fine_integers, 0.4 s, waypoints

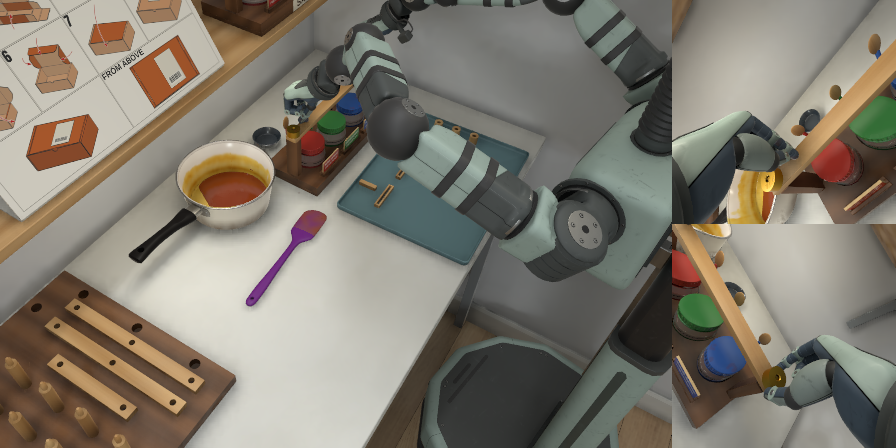R 687 -74 148, -1 0 -100, 90 44 -1, 13, tips 10 21 105, 14 55 105, 6 37 58, -8 34 53. L 651 167 145, 1 0 -100, -99 -16 -1, 0, tips 7 -42 102, 15 -36 103, 5 -36 62, -8 -34 55. Base. Camera -48 888 971, 42 -50 -76, -74 -67 3
68677,-7368,14799,-16641,-26525,39,1283,957,2052,10500,1417,5487,10537,577,3702,5843,-836,3402,5340,65054,16654,14482,-23916,20258,-51,0,691,-4246,10170,1532,-3603,10314,538,-3636,6160,-829,-3373,5535,0,0,0

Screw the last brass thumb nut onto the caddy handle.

68717,-7338,14780,-16652,-26518,59,1995,1062,1619,10509,1486,6058,10555,574,3683,5769,-834,3400,5261,64964,16771,14043,-23942,20268,38,0,1260,-3665,10438,1420,-4139,10552,541,-3614,6149,-827,-3373,5545,-1,-4,-2
